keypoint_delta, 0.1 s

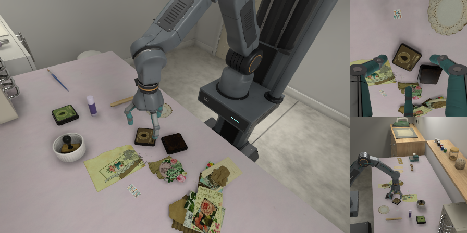R -47 494 468, -1 100 0, 100 1 -4, 101, tips 0 -59 146, 51 29 147, -50 29 146. Camera 570, 7 69 72, 100 -9 0

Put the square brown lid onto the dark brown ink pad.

R500506499497500501506498501t500500500i500500499m500500500
